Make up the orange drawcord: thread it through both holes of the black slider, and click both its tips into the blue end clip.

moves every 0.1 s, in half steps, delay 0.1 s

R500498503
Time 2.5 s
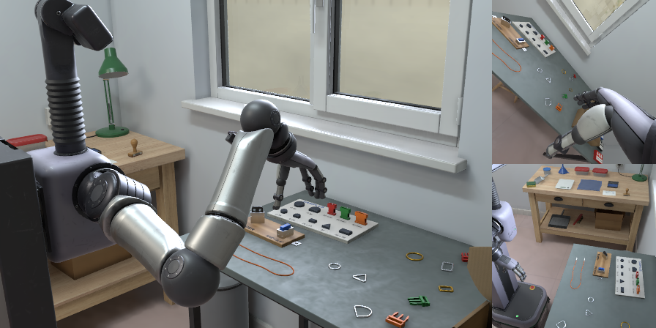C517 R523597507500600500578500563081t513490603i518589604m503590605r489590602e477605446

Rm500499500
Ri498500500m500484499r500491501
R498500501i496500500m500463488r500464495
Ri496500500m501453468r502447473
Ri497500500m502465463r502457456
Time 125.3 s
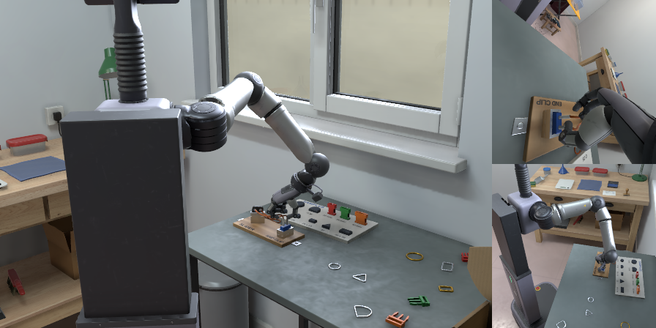C517 R524665638501599514400500505012t514522591i514556592m505537562r492534555e499567640

hold
hold
hold
R499498498
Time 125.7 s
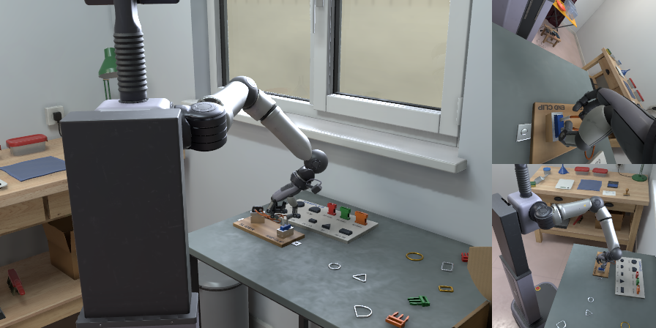C517 R524665638500600500400500505012t514522591i514556592m505537562r492534555e495570642

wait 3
R496496501t500504500i500496500
R495494503t501505500i501495500
Ri501495500
Ri500495500
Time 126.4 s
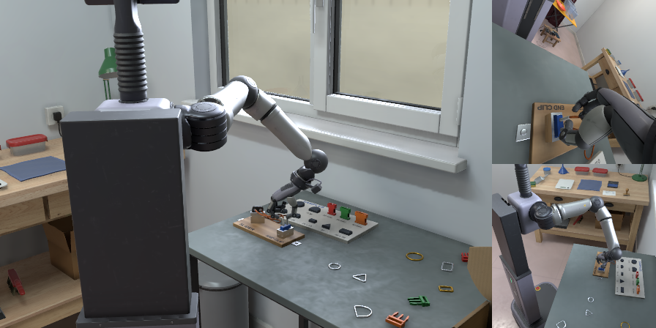C517 R524665638500600500400500505008t514524591i515554592m505537562r492534555e495570642

R497498500t500502500i500495500
Ri501495500
Rt500502500i501495500
Rt500503500i501495500
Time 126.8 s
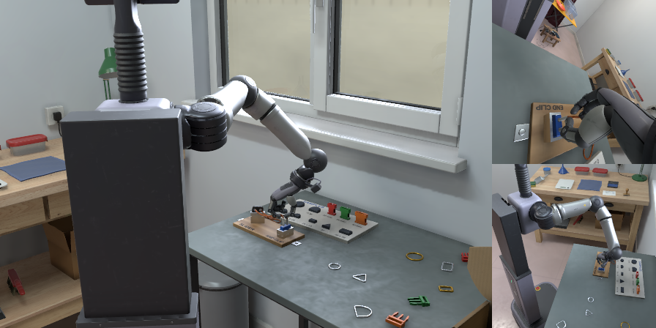C517 R523665638500600500400500505002t515528591i515548592m505537562r492534555e495569642

Rt500504500i500496500
Rt500504500i501495499
Rt500505499i501495498
Rt500505499
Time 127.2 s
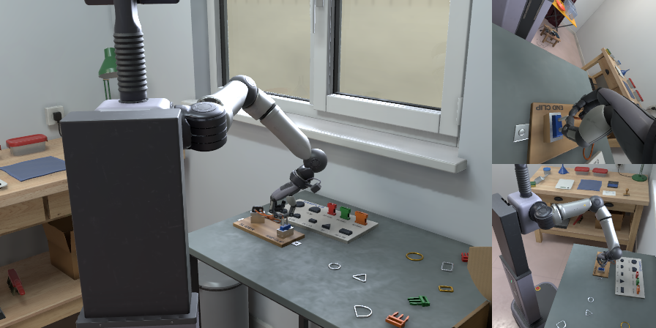C517 R523665638500600500400500505000t515530591i516543592m505537562r492534555e495569642

Rt500502498i500498498
Rt501512492i502488491m500500499r500500499
Rt503521485i504481483m500500497r500500497
Rt505526479i506477477
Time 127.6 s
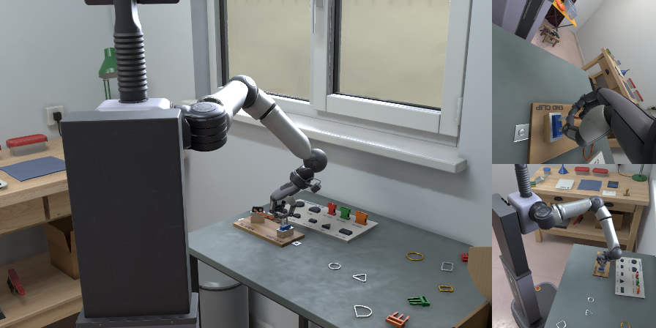C517 R523665638500600500400500505000t515531591i516543592m505537562r492534555e495569642

Ri506479478m500500497
Rm500500497r500500498
Rt504525480r500500498
Ri506478478m500500497r500500498
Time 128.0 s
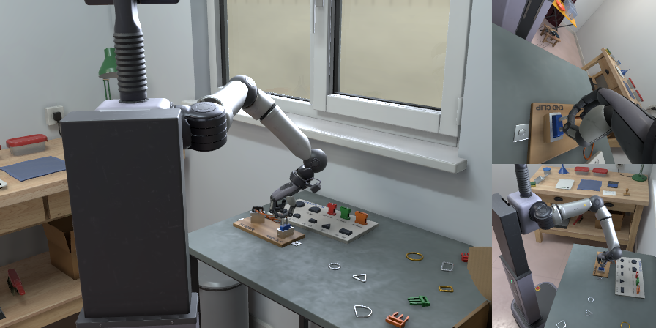C517 R523665638500600500400500505000t515533590i516541591m505537558r492534552e495569642

Rr500500498
Rm500500498r500500498
Rt505525479m500500498r500501498
Rm500500498
R500500497m500501498r500501499
R502502496r500501499
R502504496
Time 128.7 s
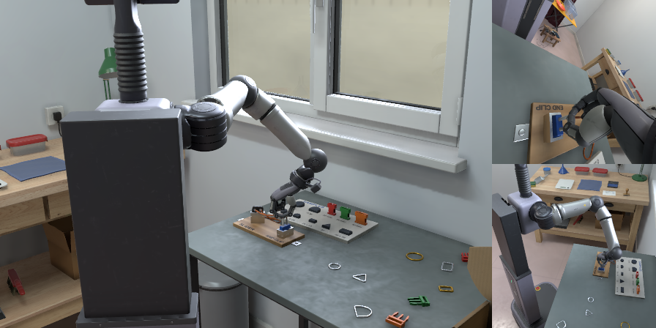C517 R523665638500600500400500505000t515533591i516542591m505537553r492535548e495569642

R500504497r500501499
R499506498
R499510498
R500514500
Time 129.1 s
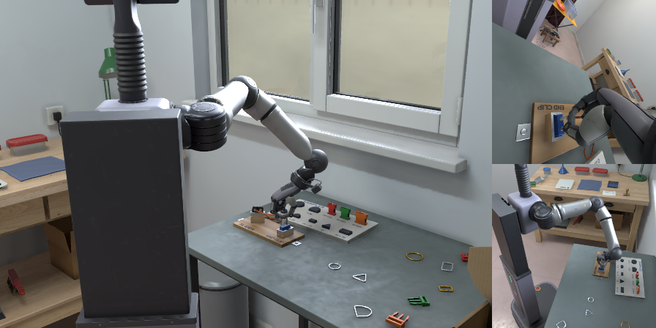C517 R524665638500600500400500505000t515533590i516542591m505538553r492536547e495570642

R500516500
R500516500
R497514500
R499518498
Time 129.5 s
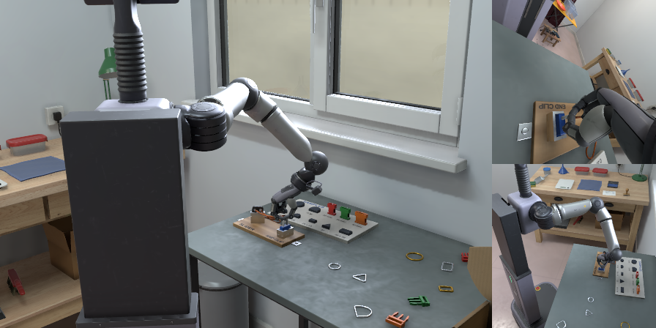C517 R524667638500600500400500505000t515533590i516542591m505538553r492536547e496571642

R499522498t505525481
Ri506478479
R499522498t504524482i506478480
hold
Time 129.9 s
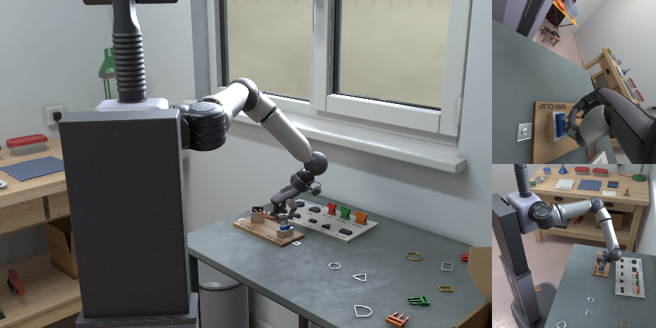C517 R524667638500600500400500505000t515534589i516541590m505538553r492536547e496572642

hold
R502514499
R502506499
R502502499
R499498498
hold
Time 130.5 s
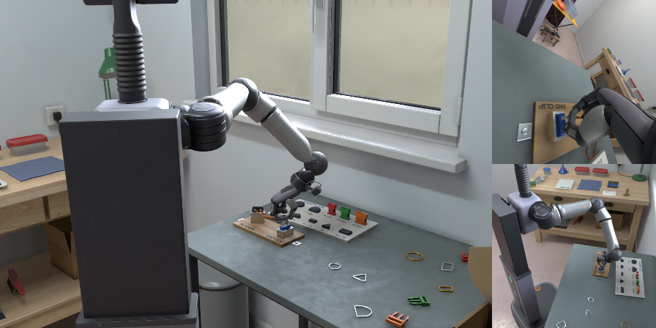C517 R524667638500600500400500505000t515534589i516541590m505538553r492536547e496571642

R499500498
hold
hold
Rt504524480i506478478
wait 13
Rt504520485i505482483m500500501r500500501
Rt501507494i501496494m500500502r500499504
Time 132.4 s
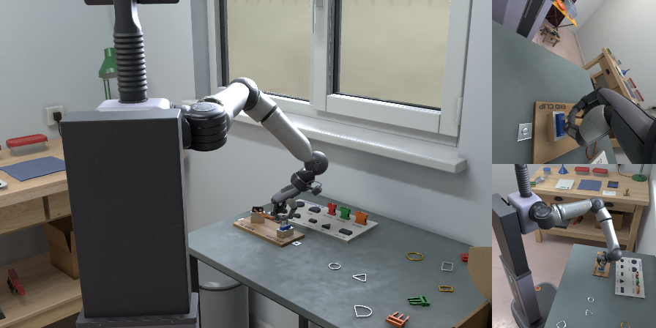C517 R524666638500600500400500505000t515534590i516541591m505538553r492536547e496571642

Rt499492500i498511500m500498506r500498506
Rt499489501i498515501m500499506r500500506
Rt499487502i495515501m500500505r500499505
Rt500492501i498508501m500500505
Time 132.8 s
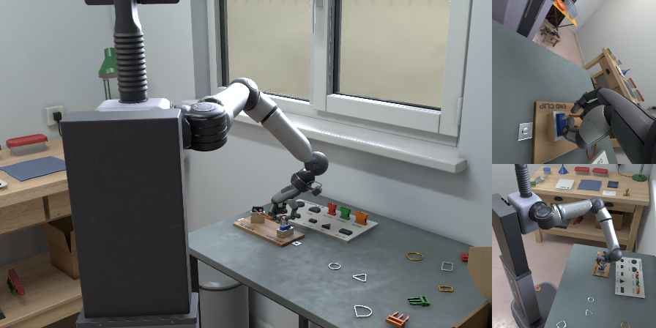C517 R524667638500600500400500505006t514526590i515553591m505536559r492535553e496571642

Rt500498500i499502500m500500503
Ri500499500
hold
hold
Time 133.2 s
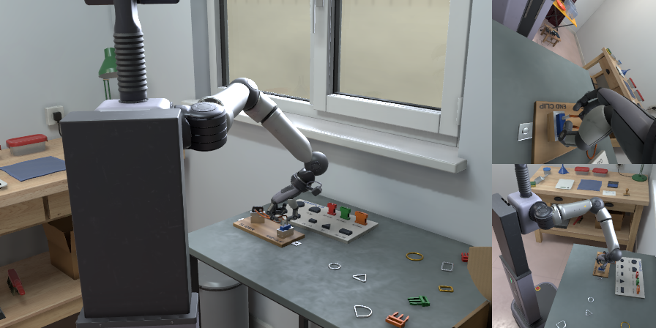C517 R524667638500600500400500505012t514522591i514557592m505537562r492534555e496571642

hold
R498488490t499494500i499506500
R495478479t499491500i499509500
R494464463
R490452451
R481432445i500501500
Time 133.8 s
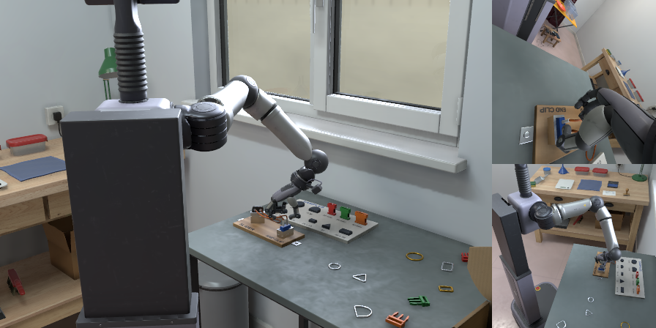C517 R523663634500600500400500505025t513514591i513565592m505537562r492534555e495567642

R474414445
R467404450
R465406454
R469422463
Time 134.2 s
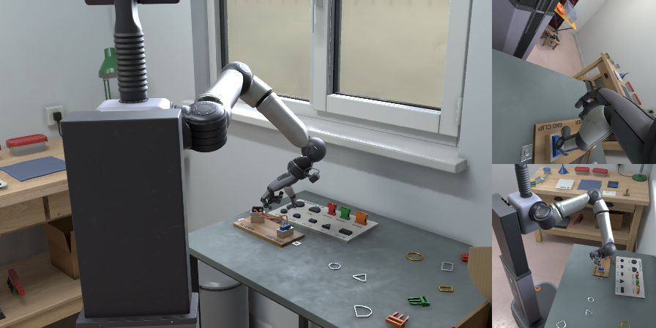C517 R520651626500600500400500505026t513513591i513566592m505537562r492534555e491558641

R475440471
R486464483
hold
hold
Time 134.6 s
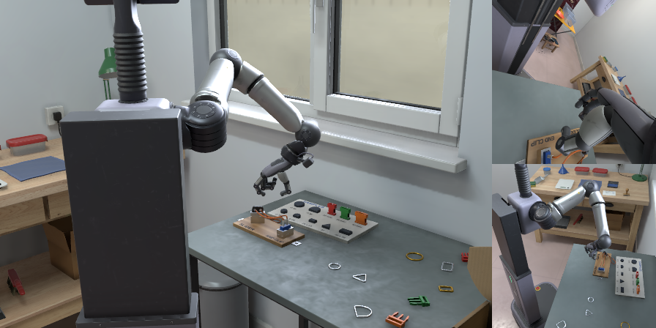C517 R516640621500600500400500505026t513513591i513566592m505537562r492534555e485550640

hold
hold
hold
hold
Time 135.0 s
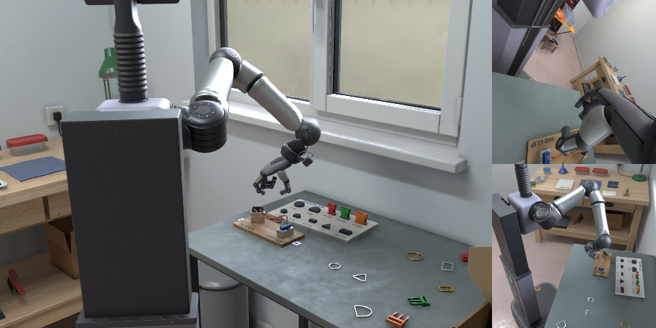C517 R516639621500600500400500505026t513513591i513566592m505537562r492534555e485550639

hold
hold
hold
hold
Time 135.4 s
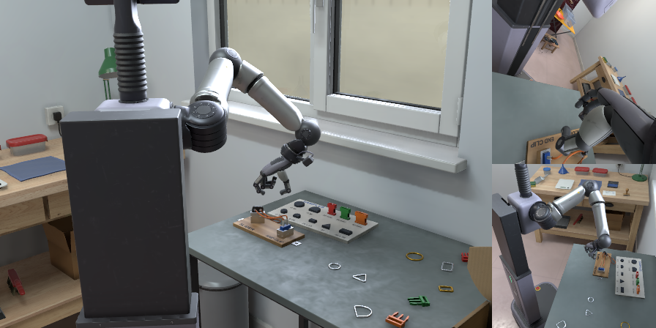C517 R516639621500600500400500505026t513513591i513566592m505537562r492534555e485550639

hold
hold
hold
hold
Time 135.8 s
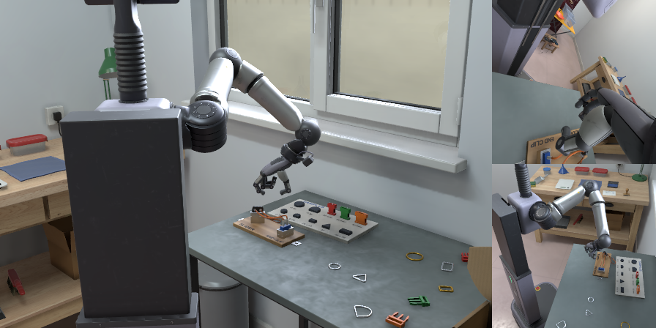C517 R516639621500600500400500505026t513513591i513566592m505537562r492534555e485550639

done
